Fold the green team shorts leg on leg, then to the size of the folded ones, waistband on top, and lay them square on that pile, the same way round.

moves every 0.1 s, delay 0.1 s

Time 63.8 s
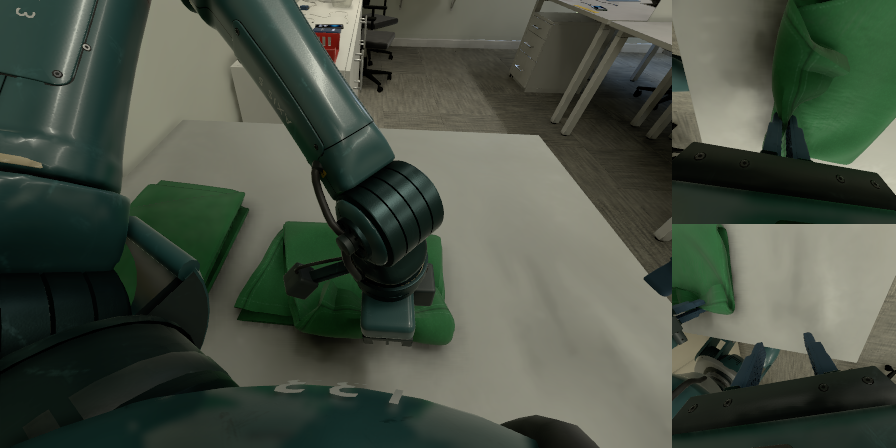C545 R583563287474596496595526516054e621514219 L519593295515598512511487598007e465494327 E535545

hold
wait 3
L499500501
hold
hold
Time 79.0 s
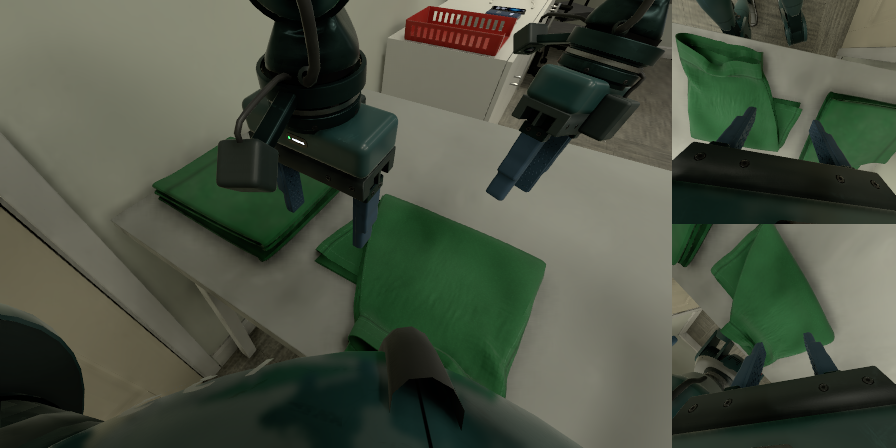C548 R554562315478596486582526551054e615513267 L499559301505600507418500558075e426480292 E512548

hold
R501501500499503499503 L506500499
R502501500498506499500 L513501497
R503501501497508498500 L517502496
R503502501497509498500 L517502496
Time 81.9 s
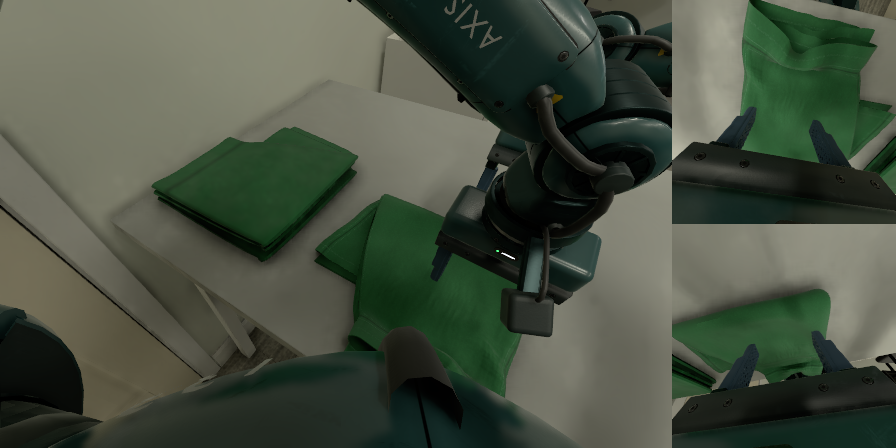C548 R560581316477592469581500441075e612514272 L541580291506599508419500559075e475486294 E512548

R500512500 L499514500
R500513500 L500514500
R500512500 L500513500
R500511500 L500513500
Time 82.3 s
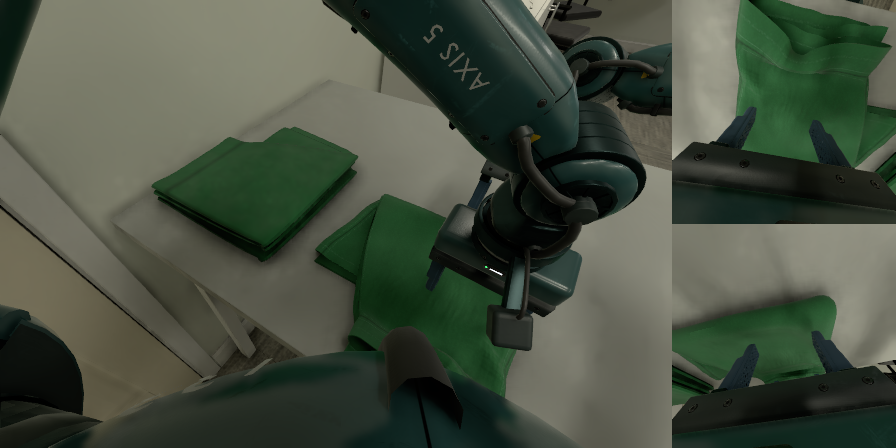C548 R560587316477592469581500441075e612517272 L541586291506599508419500559075e477488295 E512548

R500511500 L500513500
R500511500 L500512500
R500509501 L500510500
R500508500 L500509500e502506504
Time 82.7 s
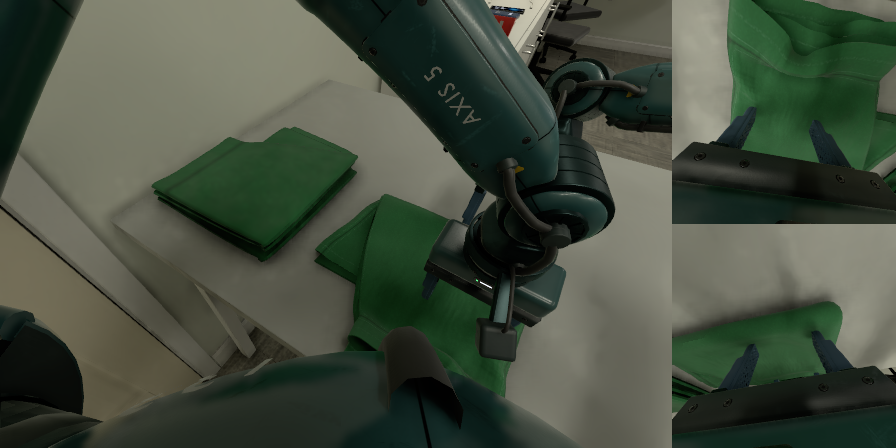C548 R560591316477592469581500441075e612519273 L541591291506599508419500559075e480490295 E512548

R500505500 Le501505504
L500501500
hold
hold
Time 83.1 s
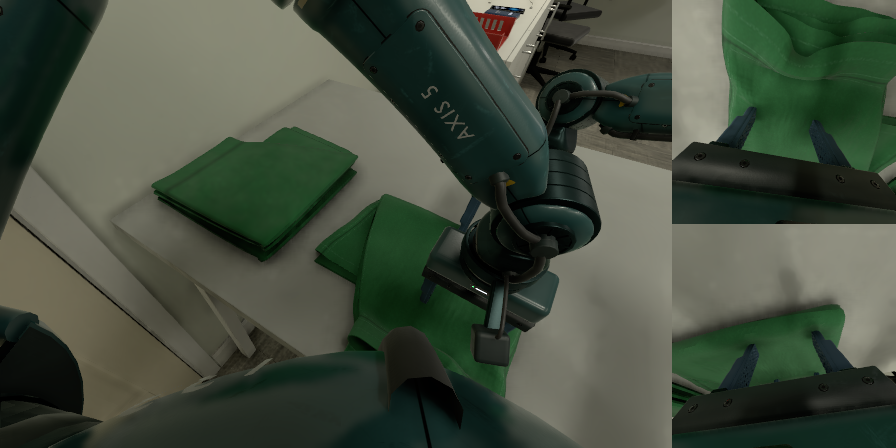C548 R560594316477592469581500441075e612520274 L541594291506599508419500559075e481492296 E512548

L500501501
R501503501 L501503502
R502505502 L502505503
R501506502 L502506503
R500505501 L501505501
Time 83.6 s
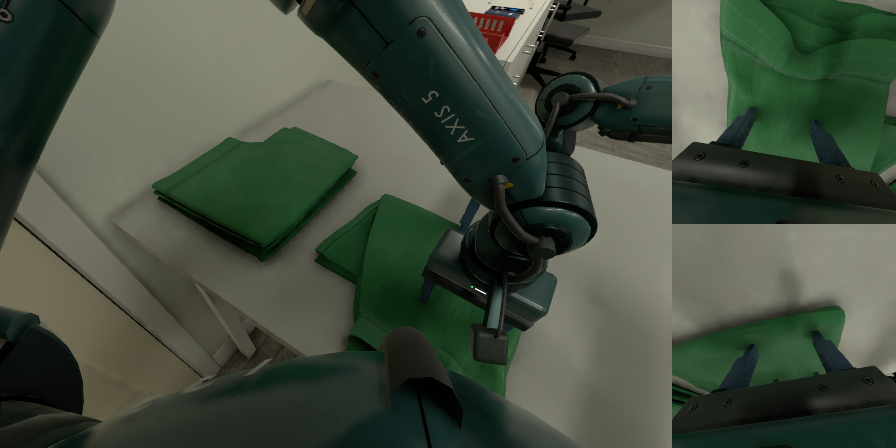C548 R560595317477592469581500441075e612521274 L542595292506599508419500559075e481492297 E512548

R500504500 L500504500
R500504500 L500503500
R500504500 L500503501
L500503501
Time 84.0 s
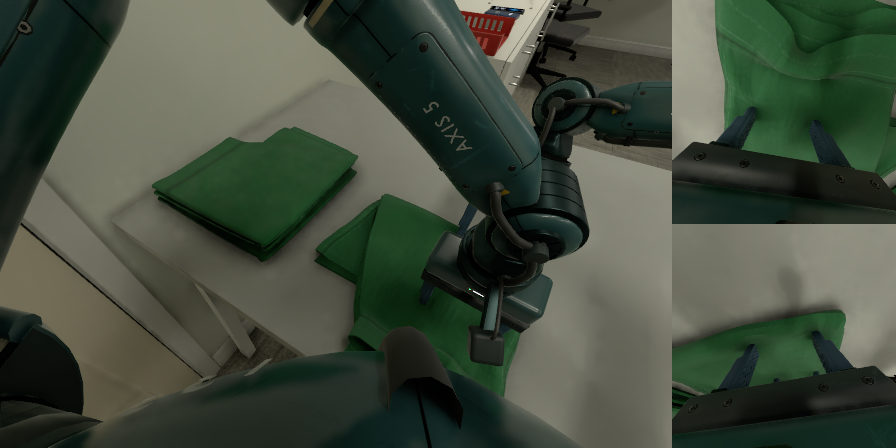C548 R560596317477592469581500441075e612522275 L542597292506599508419500559075e482493297 E512548

R500503500 L501503500
hold
R501504500 L500503501
hold
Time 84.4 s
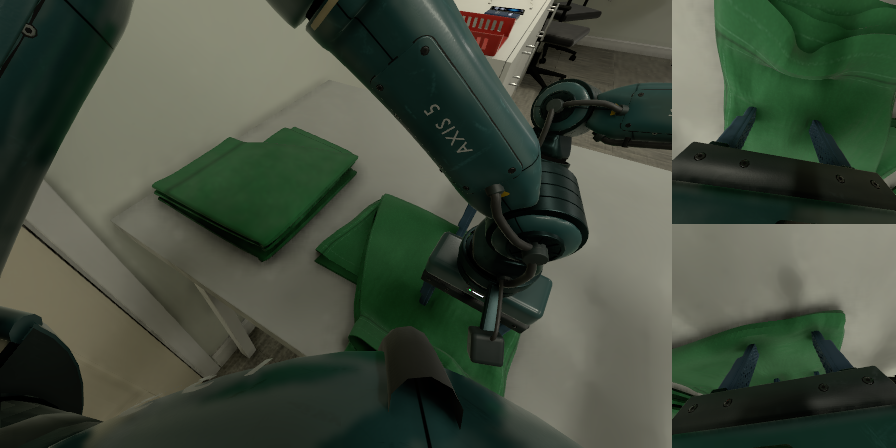C548 R560596317478593469581500441075e612522275 L542597292506599508419500559075e483494297 E512548

hold
L500504500
R500504500
hold
L500503501
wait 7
L500504500
hold
R500504500500500500490 L500503501500500500490
hold
L500504500
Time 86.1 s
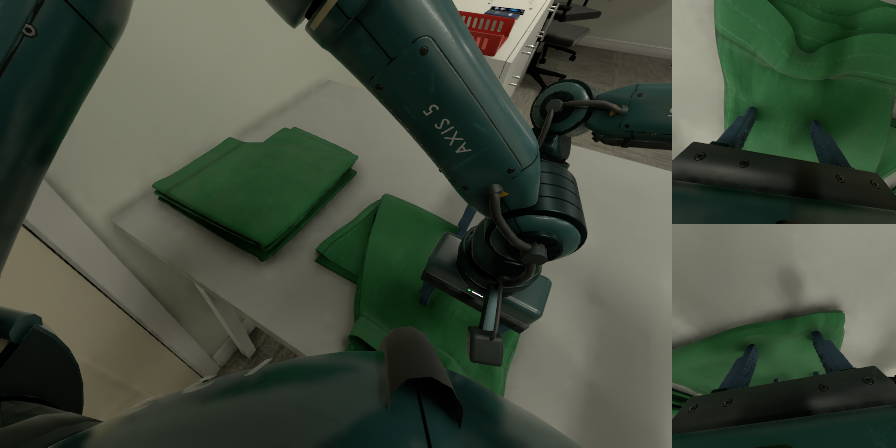C548 R560597317478593469581500441073e612522275 L542597293506599508419500559070e483494297 E512548

R501503500 L500504500
R501504500501500500490 L500503500500500500490
R500504500501500500490 L500504500500500500490
hold
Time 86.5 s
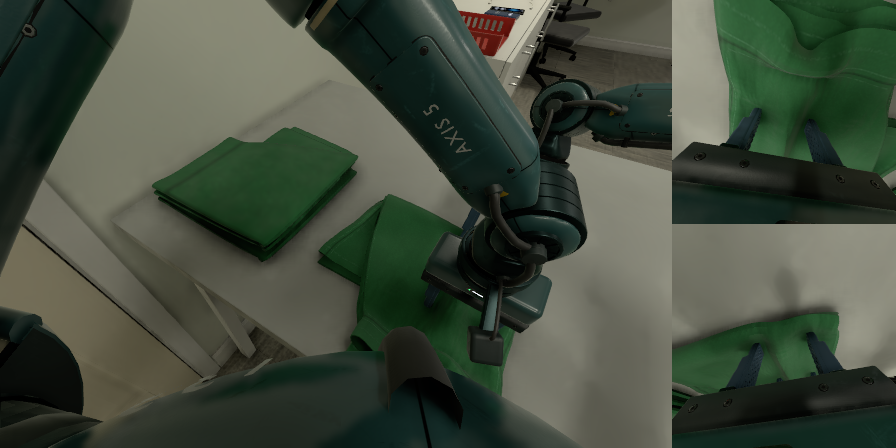C548 R560597317478593470581500441057e612522275 L542597293507599508419500559057e483493297 E512548

L499503500
R500504500499500501490 L499503500500500501490
R500503500499500501490 L500504500
R501504500500500500500 L500504500
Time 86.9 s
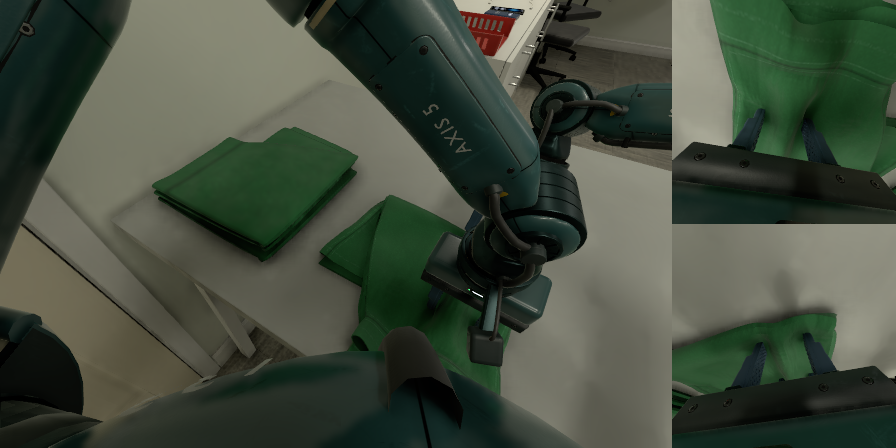C548 R560597317478593470581500441048e612522275 L542597293506599509419500559048e483493297 E512548

hold
R501504500500501500491 L499504500500500500492
hold
R501504500500500500500
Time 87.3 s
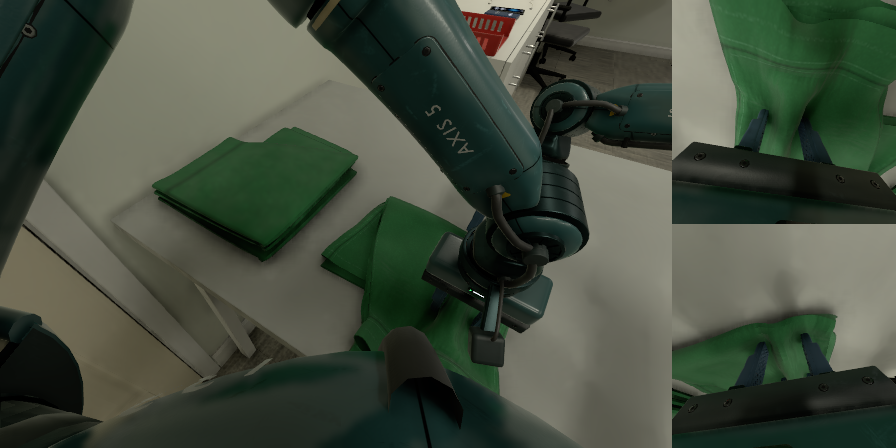C548 R560597317478593470581500441042e612522275 L542597293507599509419500559040e483493297 E512548

R501504499
R501504499500500500490 L499503500499500501490
hold
L500504500
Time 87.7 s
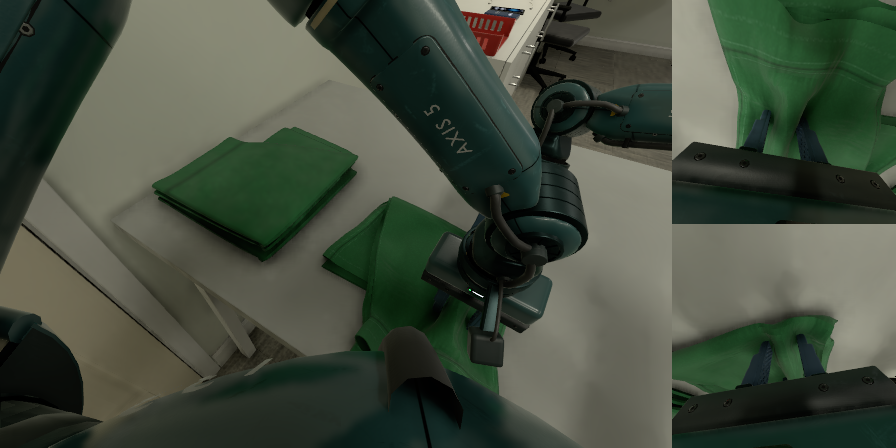C548 R560597317477593470581501441032e612522275 L542597293506599509419500559032e483493297 E512548

hold
R501504500500500499490 L500504500500500500490
hold
L499504499
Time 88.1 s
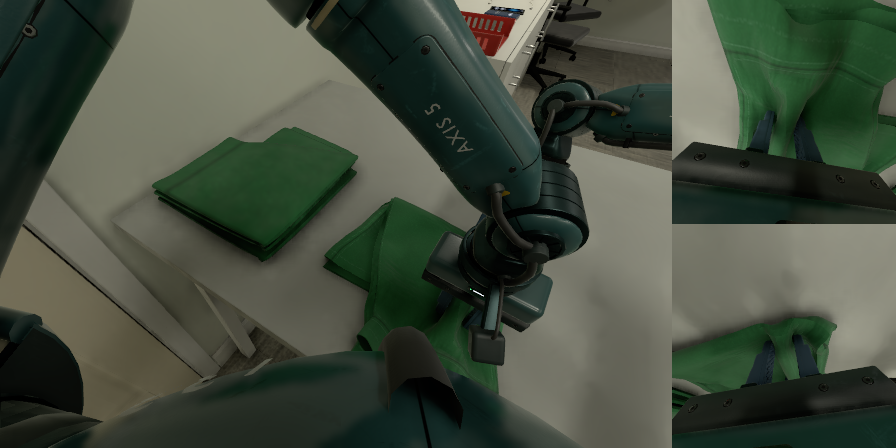C548 R560596317477593470581501441024e612522275 L542597293507599509419500559024e483493297 E512548

hold
R501505499499500500490 L499504499500501501490
R501504499499500500490 L500504499499501501490
R502505500500500500491 L500504499499500500491
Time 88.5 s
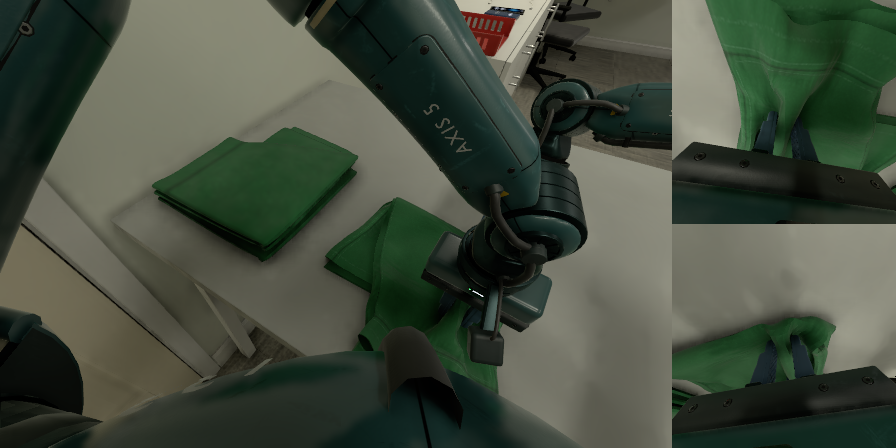C548 R560596317478593470581500441021e612522275 L542597293507599509419500559020e483493297 E512548

R502505500500500500491 L500504499499500500491
R502504500500500499493 L500504499500500501493
R502504500500500499493 L500504499499500501493
R502505500500500499494 L500504499499500500493
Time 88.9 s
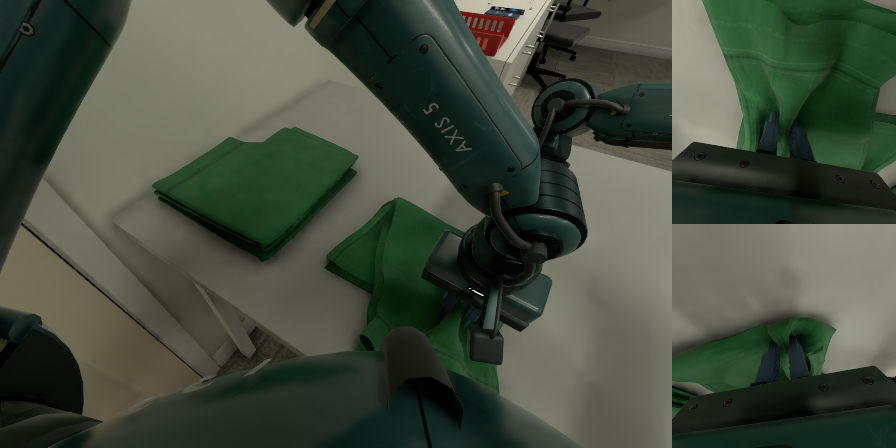C548 R560596317477592470581501441013e612522275 L542597293507599509419500559014e483493297 E512548

R502505500500500499494
R502505500500500499494
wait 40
R503504500
R503501500e501498500 L499500499e502498500
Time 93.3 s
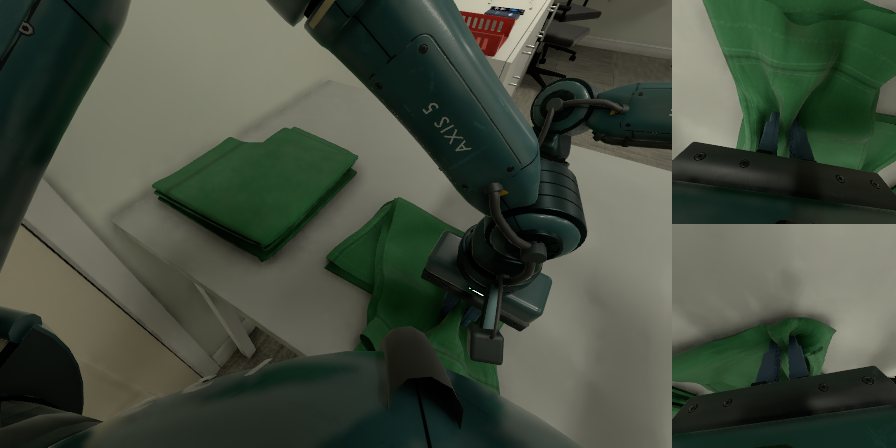C548 R560596317477593470581501441012e612522275 L542597293507599509419500559014e483493297 E512548

R502493500e500490500 L499493498e502490500
R502484500e500482500 L500484498e502483500
R501478501e500477500 L499478499e500479500
R501478501e500477500 L499478499e500479500
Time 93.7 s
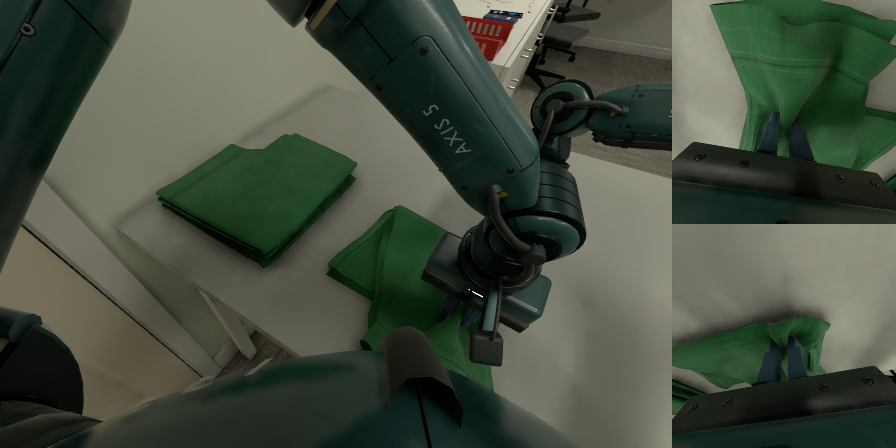C548 R560597316478593469581500441010e612523275 L542597293507599509419500559014e483495297 E512548

R501482501e500480500 L499482499e502481500
R501489501e500487500 L500490499e502488500
Le501497500
L499500499
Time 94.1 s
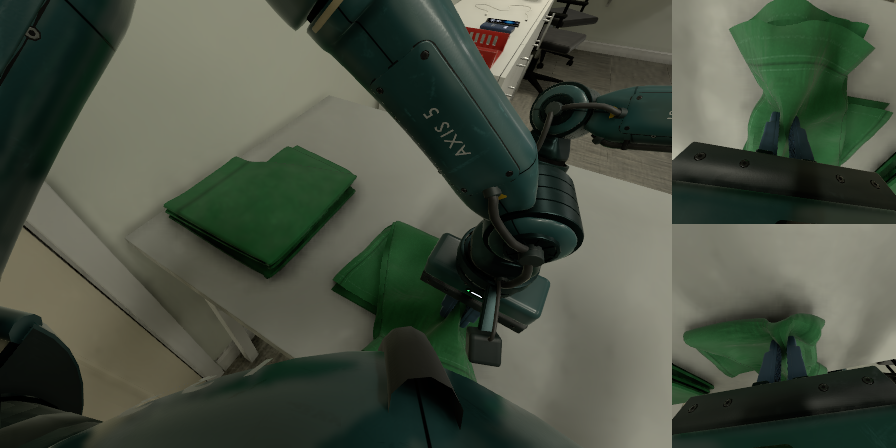C548 R560597317478593469581500441010e612522275 L542598293507599509419500559013e483494297 E512548

hold
hold
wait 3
R500497501e500497500 L499497499e500498500
R500492501e500492500 L499492499e500492500
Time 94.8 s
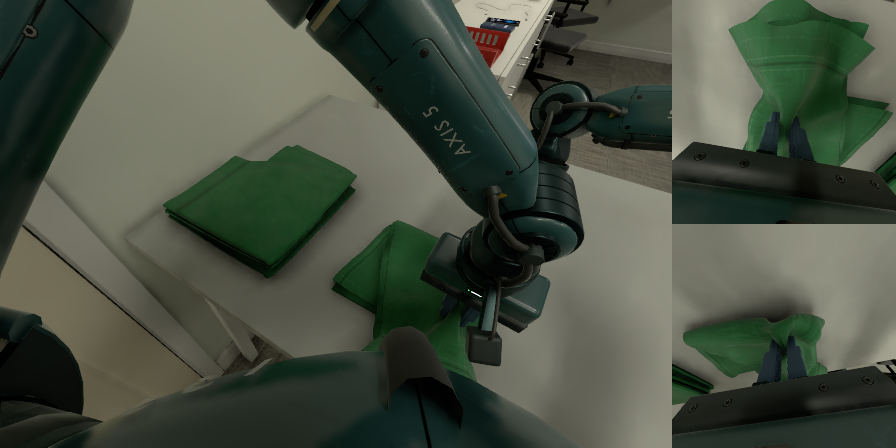C548 R560597316478593469581500441010e612522275 L542597293507599509419500559013e483493296 E512548

R501484501e500484500 L500484498e500485500
R501477501e501479499 L500478498e499480500
R501473501e501477498 L499474499e498478500
R501476501e501479499 L499476499e498479500
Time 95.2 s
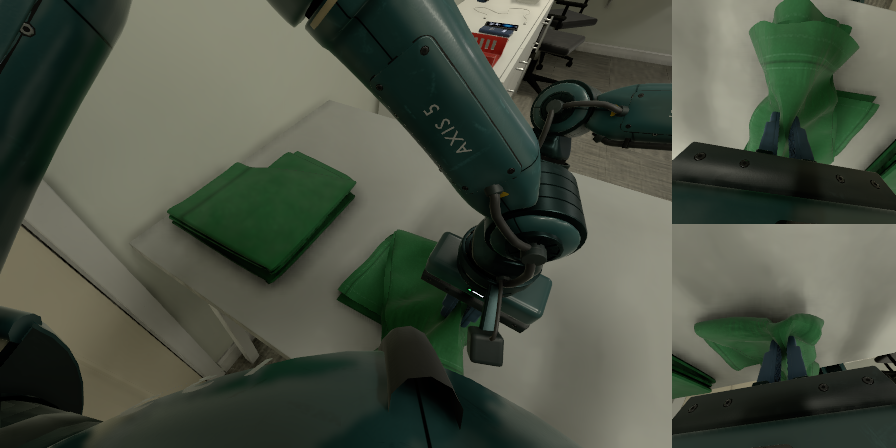C548 R560596316478593469581500441010e612522274 L542597293507599509419500559013e483493296 E512548

R501480501e500480500 L499480499e500481500
R501481501e500481500 L500481499e500481501
R500480502e500480500 L499479499e500480501
R500478501e500478500 L499477499e500478500
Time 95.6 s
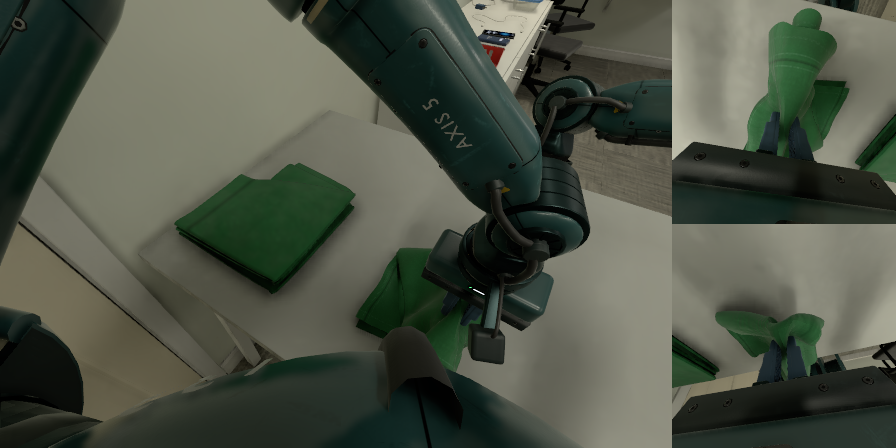C548 R560596316478593469581500441010e612522274 L542596293507599508419500559013e482493297 E512548

R501478501e500477500 L499478499e500478500
R501479501e500478500 L500479499e501479500
R501483501e500480500 L500483499e503481500
R501489501e500486501 L499490499e503487500
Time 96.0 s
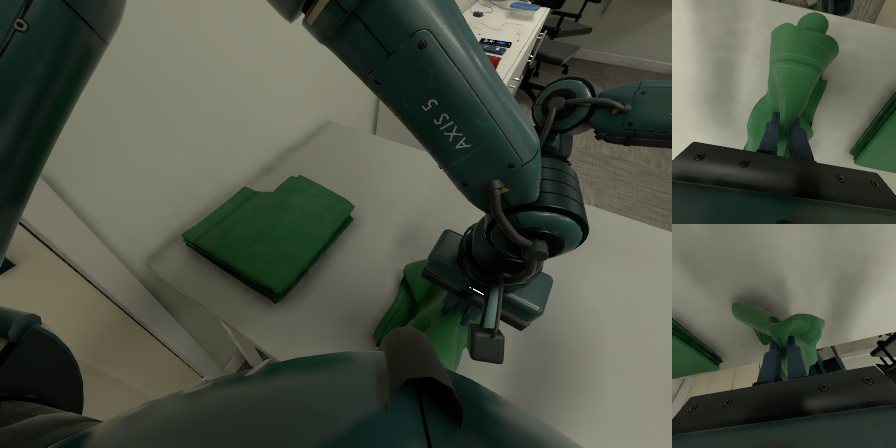C548 R560596316478593469581500441009e612522274 L542596293507599508419500559013e482493297 E512548

L499496499
hold
R500498501 L499498499
R500496501 L499496498
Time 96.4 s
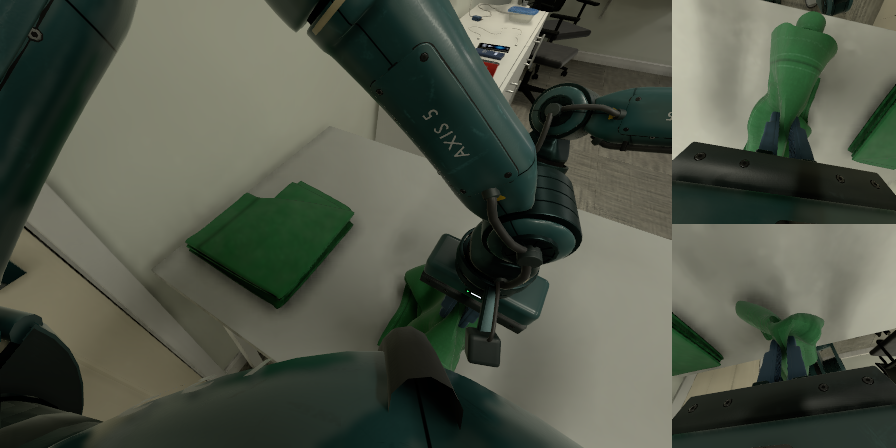C548 R560598316478593469581500441009e612522275 L542598293507599509419500559013e483494297 E512548

R500495501e500495500 L499496498e500496500
R501495501e500494500 L499495499e501495500
R501495501e500494500 L499495499e501495500
R501495501e500495499 L500495499e500496500
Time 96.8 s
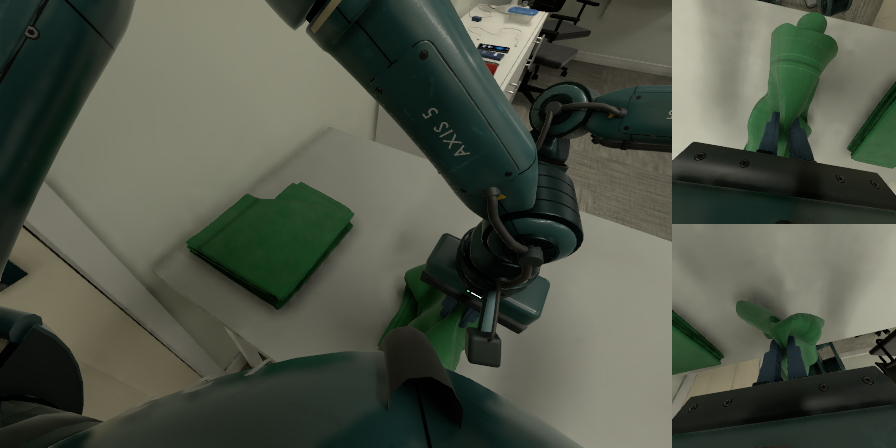C548 R560597316478593469581500441009e612522275 L542598293507599509419500559013e483494297 E512548

R501494501e500495499 L500495499e500496500
R501494501e500495500 L499495499e500496500
R500494501e500495500 L499495499e500495500
R500495502e500495500 L499495499e500496500
